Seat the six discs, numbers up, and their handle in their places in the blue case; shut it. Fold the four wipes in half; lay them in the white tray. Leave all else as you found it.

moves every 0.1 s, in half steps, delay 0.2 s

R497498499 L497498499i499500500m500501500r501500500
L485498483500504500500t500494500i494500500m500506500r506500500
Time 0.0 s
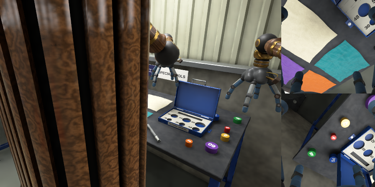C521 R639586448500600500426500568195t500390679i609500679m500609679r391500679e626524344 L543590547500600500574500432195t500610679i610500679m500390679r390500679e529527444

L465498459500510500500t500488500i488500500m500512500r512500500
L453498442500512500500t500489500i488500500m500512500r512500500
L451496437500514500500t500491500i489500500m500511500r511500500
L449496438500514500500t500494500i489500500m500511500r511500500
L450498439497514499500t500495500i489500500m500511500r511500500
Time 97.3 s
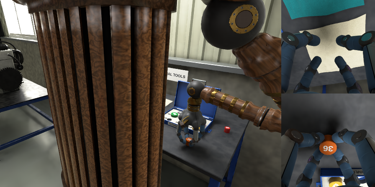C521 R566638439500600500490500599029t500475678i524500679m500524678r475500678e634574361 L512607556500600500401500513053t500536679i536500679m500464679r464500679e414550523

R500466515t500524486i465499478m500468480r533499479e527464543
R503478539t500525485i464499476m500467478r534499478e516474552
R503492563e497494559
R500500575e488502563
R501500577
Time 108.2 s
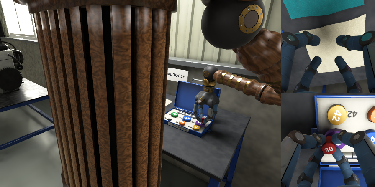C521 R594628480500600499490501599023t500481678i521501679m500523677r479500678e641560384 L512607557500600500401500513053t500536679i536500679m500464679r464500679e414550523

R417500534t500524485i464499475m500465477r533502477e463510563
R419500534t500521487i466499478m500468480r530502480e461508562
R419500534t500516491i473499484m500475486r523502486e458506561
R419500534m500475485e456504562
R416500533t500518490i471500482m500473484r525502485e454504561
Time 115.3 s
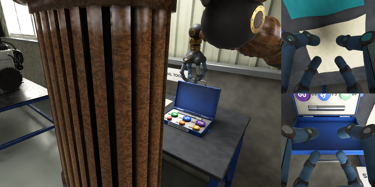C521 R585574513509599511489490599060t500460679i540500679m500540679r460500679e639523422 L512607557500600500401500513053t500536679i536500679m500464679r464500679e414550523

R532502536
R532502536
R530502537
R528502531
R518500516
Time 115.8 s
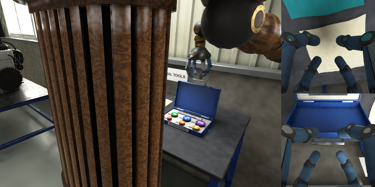C521 R595571523510599512489489599060t500460679i540500679m500540679r460500679e639519425 L512607557500600500401500513053t500536679i536500679m500464679r464500679e414550523

R505498502
hold
R498498496502500499500
R501500497t500504500i497500500m500497500r503500500
R501510497t500505500i495500500m500495500r504500500
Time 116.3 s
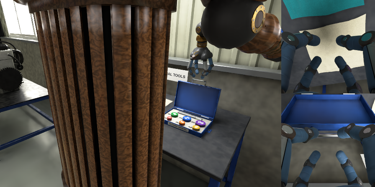C521 R599571528511599513489488599060t500460679i540500679m500540679r460500679e638518426 L512607556500600500401500513053t500536679i536500679m500464679r464500679e414550523

R502518499t500505500i495500500r504500500
R503520501t500504500i495500500m500495500r504500500
R502520499t500503500m500496500r504500500e495506504
R502520499t500505498i493500498m500493498r507500498e498504501
R502520499t500501500i499500500m500498500r502500500
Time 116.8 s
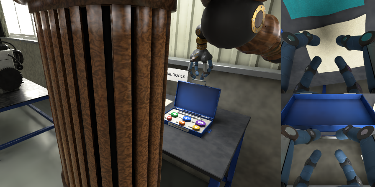C521 R599575529511599513489488599050t500466679i535500679m500535679r464500679e637520426 L512607557500600500401500513053t500536679i536500679m500464679r464500679e414550523

R502518499
R502516499
R502514499
R502514499
hold
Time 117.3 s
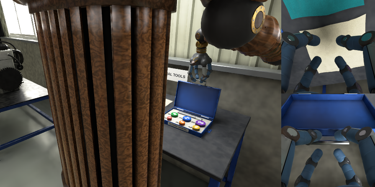C521 R600580529511599513489488599044t500468679i532500679m500532679r468500678e637522426 L512607556500600500401500513053t500536679i536500679m500464679r464500679e414550523

hold
hold
Rt500504500i497500500m500497500r503500500
Rt500505500i495500500m500495500r504500500
Rt500505500r504500500
Rt500505500i495500500m500495500r504500500
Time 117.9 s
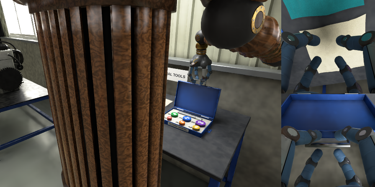C521 R600582530511599513489488599043t500469679i532500679m500531679r468500679e637523426 L512607556500600500401500513053t500536679i536500679m500464679r464500679e414550523

Rt500505500i495500500m500495500r504500500
Rt500505500i495500500m500495500r505500500
Rt500505500i495500500m500495500r505500500
Rt500500499i495500500m500495500r505500500
Rt500499499i494500500m500495500r505500500
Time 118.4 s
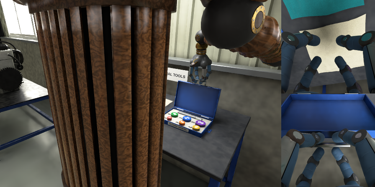C521 R600582530511599513489488599028t500476679i524500679m500524679r474500679e637523426 L512607556500600500401500513053t500536679i536500679m500464679r464500679e414550523

R501498497i500500499m500494500r505500500
Rm500494500r505500500
Rm500494500r505500500
Rm500494499r505500500
Rm500494499r506500500
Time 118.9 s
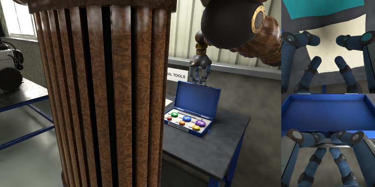C521 R600582530511599513489488599021t500476679i522499679m500516679r481500679e637523426 L512607557500600500401500513053t500536679i536500679m500464679r464500679e414550523

Rm500494500r506500500
Rm500495500r506500499
Rm500495499r507500499
Rt500502499i497501499m499495497r505501497
Rt500505498i492501496m499491494r509501494
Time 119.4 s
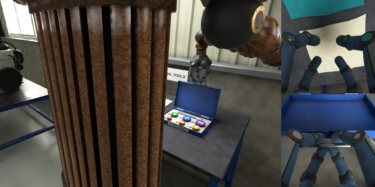C521 R600582530511599513489488599014t500476679i523499679m501510680r488499680e637523426 L512607557500600500401500513053t500536679i536500679m500464679r464500679e414550523

Rt500507497i489501495m499488492r512501492
Rr511501493
hold
Ri493501496
Rt500506497i491502496m498488493r511502493
Rt500507497i490502495m498486492r513502493
Rt500508496i489502494m498485491r514502491
Ri489502494
hold
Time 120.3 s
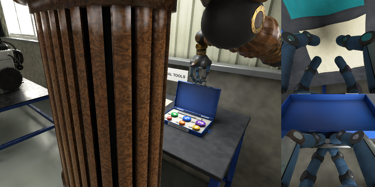C521 R600583530511599513489488599009t500479678i519499677m502508679r491498678e637524426 L512607557500600500401500513053t500536679i536500679m500464679r464500679e414550523

hold
R500492496
R500490496
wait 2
R495488489502500499500
R489488481
R483486473504500498500
R479486468503500496500
R474486463503500496500e507498492
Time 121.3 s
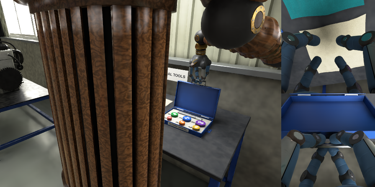C521 R598582528512598514489487599009t500479678i519499677m502508679r491498678e637524425 L512607557500600500401500513053t500536679i536500679m500464679r464500679e414550523

R471488461503500496500e508498489
R466484456504500498500e507504488
R465484452505500497500e506508489
R465488452505498496500e505508491
R462488452503498496500e505506491
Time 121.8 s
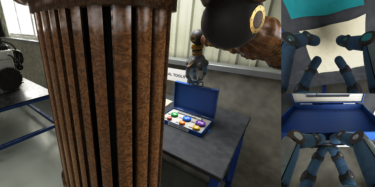C521 R591581518515597519489483598009t500479678i520498678m502508679r491498678e640525421 L512607557500600500401500513053t500536679i536500679m500464679r464500679e414550523

R461490450503500496500e503508492
R461494450505500496500i488502493e501510493
R461498450505500496500e500510496
R462500452503500496500e499508498
R462504452503498496500e496514497
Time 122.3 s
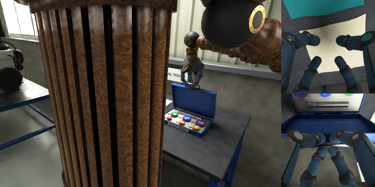C521 R582583507519595524488478597010t500479678i520497678m501509679r490499678e641529417 L513607557500600500401500513053t500536679i536500679m500464679r464500679e414550523

R464508451503498496500e496516497
R464512451503500496500e495518498
R465516453503500496500e493518499
R465520454503500496500e493518499
R465524454503500496500e492518502
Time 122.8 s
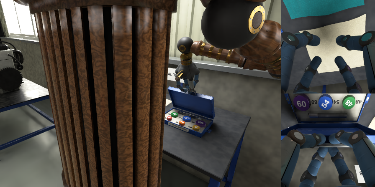C521 R573588496523593528487474596011t500479678i518497677m500510680r488500679e641534415 L512607557500600500401500513053t500536679i536500679m500464679r464500679e414550523

R466526456505500496500e490520502
R467528458505498496500e489524501
R468532460503498496500e488526499
R468536460503500496500e487528500
R471540461503500496500e487526500
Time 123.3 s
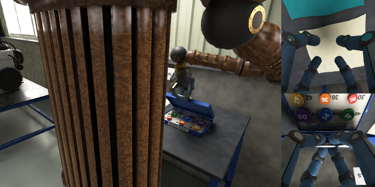C521 R566596487527590533486469594012t500479678i518497677m499511680r488501679e638540415 L512607557500600500401500513053t500536679i536500679m500464679r464500679e414550523

R471542463503498496500e487524500
R473544466503498496500e485524500
R476544467503500496500e485524500
R479544470503500496500e485524500
R481542474503500496500e487522500
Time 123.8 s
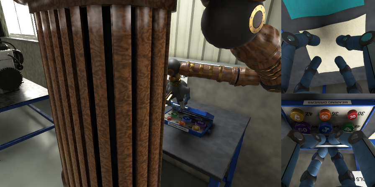C521 R560608480530588538485466593012t500479678i518496677m499510680r488501679e635547414 L512607557500600500401500513053t500536679i536500679m500464679r464500679e414550523

R483540477503498496500e487520500
R486536480501498497500e489516501
R488532484501500497500i491505495m502482489e491516500
R489526485e491514500
R491516486e496506500
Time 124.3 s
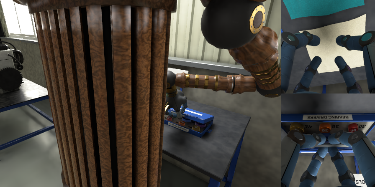C521 R557619476533585541484462591012t500479678i518496677m499510680r488501679e632552414 L512607556500600500401500513053t500536679i536500679m500464679r464500679e414550523

Re498502501
hold
hold
R493510490500498500500
R491522486501498497500
R491528486
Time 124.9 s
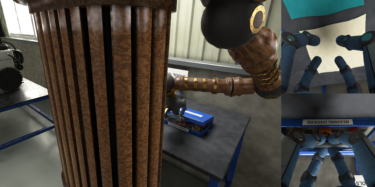C521 R556622475534585541484462591011t500479678i518496677m499510680r488501679e631554414 L512607557500600500401500513053t500536679i536500679m500464679r464500679e414550523

R491528486501500497500
R491528486
R492526488500498500500e494508501
R493522490500498500500i491506495e495504503
R493520490e494506501
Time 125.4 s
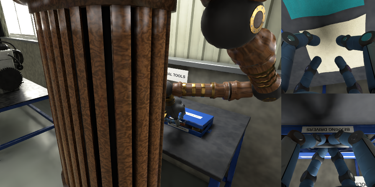C521 R555628474535583543483460590011t500479678i518496677m499510680r488501679e628557414 L512607557500600500401500513053t500536679i536500679m500464679r464500679e414550523

R493518490499500498500e494508501
R494516492e494508501
R494512492500500500500e496506500
R496510491e497504499
R496510491500498500500e497504499
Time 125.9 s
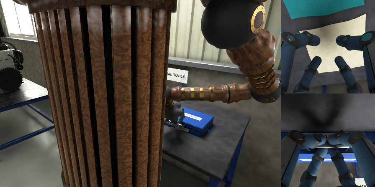C521 R555633474536582544482459590010t500480677i517497676m499510680r488500679e627558414 L512607557500600500401500513053t500536679i536500679m500464679r464500679e414550523

R494508492e497504499
Re496504500
hold
Ri493505496
hold
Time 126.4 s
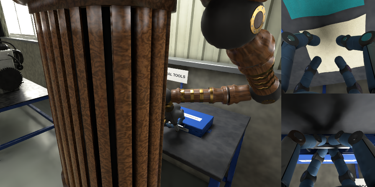C521 R555635474536581545482459589009t500481677i516497676m499510680r488500679e627559413 L512607557500600500401500513053t500536679i536500679m500464679r464500679e414550523

R497514495t500504498i495504497m501486492r513500493
R497512495t500501499i498501499m500495497r504500498
R497504493t500498501i502499501m499501500r499501500
R497498493t500496501i503498501m499502500r498501500
Rt500496501i504499501m500502500r498501500
R500498496t500496500i504500500m500502499r498500499
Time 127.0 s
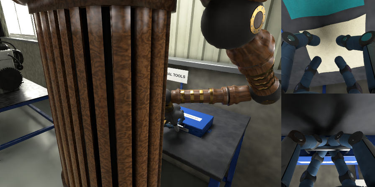C521 R555636474536582545482459589010t500482676i516498675m499512680r487500680e627559413 L512607557500600500401500513053t500536679i536500679m500464679r464500679e414550523

R500496496t500493501i507501501m501506499r494500499
R501496497t500493501i508502502m501513498r486499499
R501496497t500495502m501517498r485499499
Rt500499501i503501502m501512499r491499500
Rt500501501i501501501m500505501
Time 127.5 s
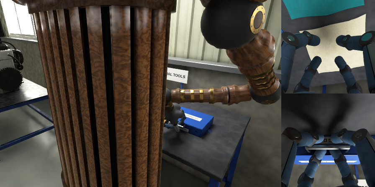C521 R555635474536582545482459589028t500473678i524499677m500521678r478500678e627559413 L512607556500600500401500513053t500536679i536500679m500464679r464500679e414550523

Ri501501501r498501502
Rr498501502
R502498499m499502502
R499494498r497502502
R498490496
R497488495m498503502
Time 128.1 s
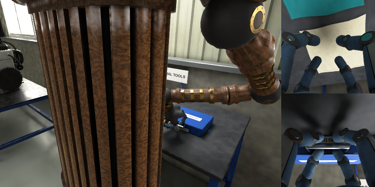C521 R554635473536582545482459589033t500474679i527500679m501526678r474499678e627559413 L512607556500600500401500513053t500536679i536500679m500464679r464500679e414550523

R497488493e501494506
R497488493m499501500r499501500e499494507
R497488493m501499499r501500499e500496504
R496488491m501498499r502499499
R496488491
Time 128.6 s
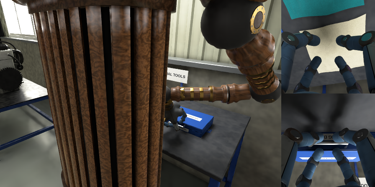C521 R554632472536582545482459589036t500474679i527500679m499529680r471501680e627558414 L512607557500600500401500513053t500536679i536500679m500464679r464500679e414550523

R493482490
R490476487
R491472485
R491472486
R491472486
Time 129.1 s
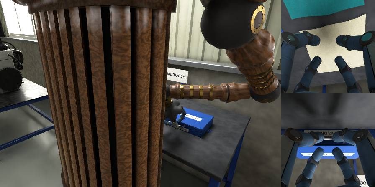C521 R552627470536582545482459589034t500473679i527500679m500527679r473500679e627558415 L512607557500600500401500513053t500536679i536500679m500464679r464500679e414550524

R493472485498500501500
R509466482487494506500e526476490
R528462480477488513500e555456470
R538460478473486517500
R538460478473486517500
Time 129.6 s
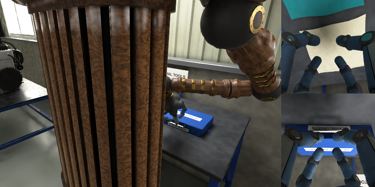C521 R552619466532586541480464591034t500473679i527500679m500527679r473500679e628556414 L512607557500600500401500513053t500536679i536500679m500464679r464500679e414550523

R536460479473486517500
R536460479472486515500
R536460479470484516500
R536460479471484518500
R536460479471486518500e534458464
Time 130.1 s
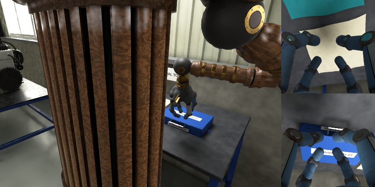C521 R561609460514597520471485594034t500473679i527500679m500527679r473500679e643545402 L512607556500600500401500513053t500536679i536500679m500464679r464500679e414550523

R535464479474488516500
R523476487485492509500
hold
hold
hold
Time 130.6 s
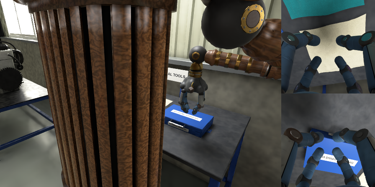C521 R568600455500600500462500592034t500474679i527500679m500527679r473500679e651536393 L513607556500600500401500513053t500536679i536500679m500464679r464500679e414550523

hold
hold
R501504497
hold
hold
hold
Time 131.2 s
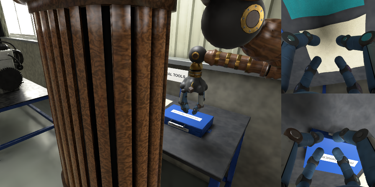C521 R568601455500600500462500592034t500474679i527500679m500527679r473500679e651536393 L512607556500600500401500513053t500536679i536500679m500464679r464500679e414550523

B500501500
B500505500
R498500496 B500510500
R497500499 B500515500
B499520500
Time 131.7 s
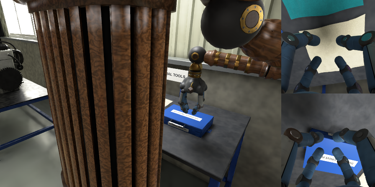C521 R567601456500600500462500592034t500474679i527500679m500527679r473500679e651536394 L512606557500600500401500513053t500536679i536500679m500464679r464500679e414550524

B499525500
B499529500
B499533500
B499538500
B499542501
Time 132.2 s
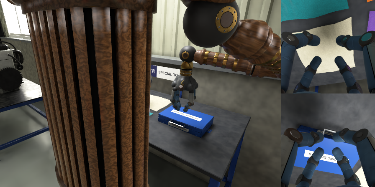C521 R557601465500600500462500592034t500474679i527500679m500527679r473500679e642536401 L502607566500600500401500513053t500536679i536500679m500464679r464500679e405550531

B499546501
B499549500
B499553500
B498555500
B498558500
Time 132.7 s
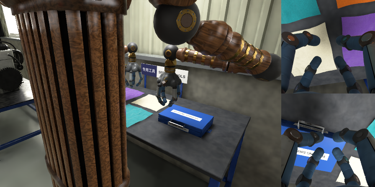C521 R539601481500600500462500592034t500474679i527500679m500527679r473500679e624536417 L483607582500600500401500513053t500536679i536500679m500464679r464500679e387550547

B498560500
B498561501
B498562501
B499564500
B499565500
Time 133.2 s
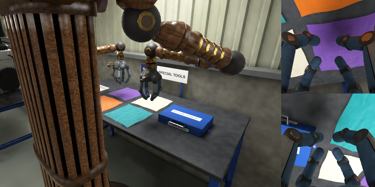C521 R514601502500600500462500592034t500474679i527500679m500527679r473500679e600536438 L458607603500600500401500513053t500536679i536500679m500464679r464500679e363550568

B498565500
B498564501
B498563501
B498562501
B498561500
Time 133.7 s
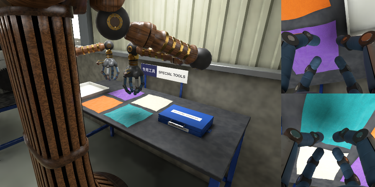C521 R487601526500600500462500592034t500474679i527500679m500527679r473500679e573536461 L431607626500600500401500512053t500536679i536500679m500464679r464500679e336550591

B499559500
B499557500
B499555500
B498552500
B498548500
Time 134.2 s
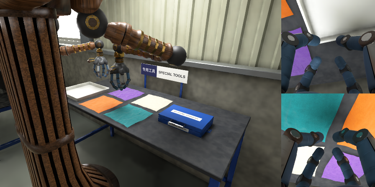C521 R463601547500600500461500592034t500474679i527500679m500527679r473500679e549536483 L407607648500600500401500512053t500536679i536500679m500464679r464500679e311550612

B499544501
B499540501
B499537500
B499533500
B499528500
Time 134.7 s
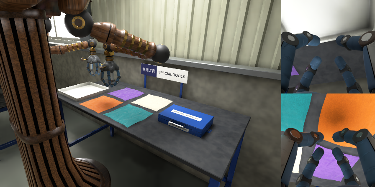C521 R446601562500600500461500592034t500474679i527500679m500527679r473500679e529536500 L389607663500600500401500512053t500536679i536500679m500464679r464500679e291550629

B499523500
B500518500
B500513500
B500508500
hold
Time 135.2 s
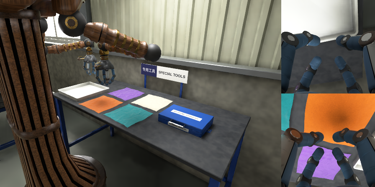C521 R434601572500600500461500592034t500474679i527500679m500527679r473500679e518536509 L378607672500600500401500512053t500536679i536500679m500464679r464500679e280550638

hold
hold
Lt500503501i505500502m500496501r494500502
Lt500521506i522500506m500479506r470500507
Lt500549506i573500500m500453506r439500503
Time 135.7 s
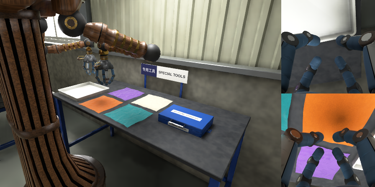C521 R433601572500600500461500592034t500474679i527500679m500527679r473500679e517536511 L377607673500600500401500512053t500536679i536500679m500464679r464500679e279550640

Lt500559501i596500482m500442501r415500488
Lt500549494i581500474m500447494r429500480
Lt500528493
Lt500513496i518500487r482500489
Li507500494r485500488
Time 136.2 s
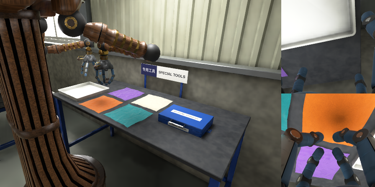C521 R433601573500600500461500592034t500474679i527500679m500527679r473500679e517536511 L377607673500600500401500512183t500602681i634500666m500400682r374500672e279550639

Li504500497r488500490
Rt500499500i502500501m500501500r499500501 Lt500499500m500499500r491500493
Rt500486505i517500506m500514504r483500506 Lt500499500
Rt500462507i563500507m500542507r437500507
Rt500436504i588500495m500564504r412500495
